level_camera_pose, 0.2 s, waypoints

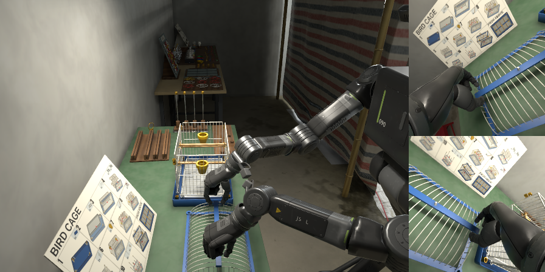R 28 661 826, 0 100 0, -100 0 1, 16, tips 15 25 124, 15 69 125, 6 44 74, -10 40 66, -22 40 59. L 24 659 595, 0 100 0, 100 0 0, 16, tips 15 -25 124, 15 -69 126, 6 -43 74, -10 -40 66, -22 -39 59. Base. Camera 752, -1 44 90, 100 2 0
R507665456500600500400500501016t500500500i500500500m500500500r500500500l500500500 L506665399500600500600500500016t500500500i500500500m500500500r500500500l500500500 B500500500

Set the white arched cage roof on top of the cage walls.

R507669456500600500400500501015r499500500l501499500 L506669399500600500600500500015i500501500r500500499l500500499
